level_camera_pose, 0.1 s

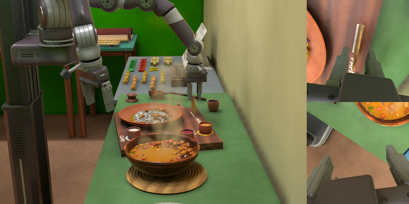R -179 435 1366, 12 98 12, 68 0 -73, 94. L 166 577 1878, -1 100 2, 99 1 15, 30. Base. Camera 685, -1 30 95, 100 2 0
R455609591512598512568500427094 L542644720499600502599501515030 B500500500

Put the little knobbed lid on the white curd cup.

hold
